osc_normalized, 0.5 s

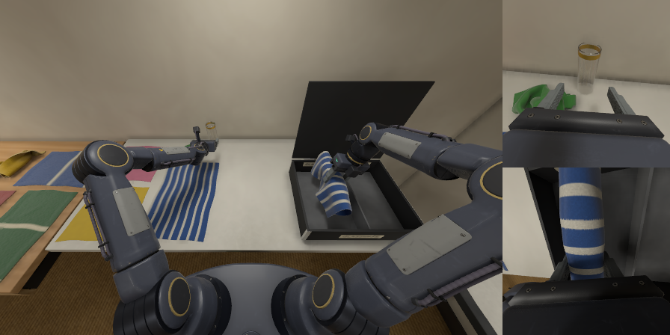R 447 -324 158, 0 21 -98, 0 -98 -21, 56. L 741 228 113, 91 0 -42, 0 -100 0, 84. Base. Head 0 49. Camera 52 0 688, 66 0 -75, 0 -100 0

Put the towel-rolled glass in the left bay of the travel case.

[0.001, 0.002, 0.007, 0.000, 0.000, 0.000, 0.05, 0.000, 0.000, 0.000, 0.000, 0.000, 0.000, -0.52, 0.000, 0.000, 0.000, 0.000, 0.000]
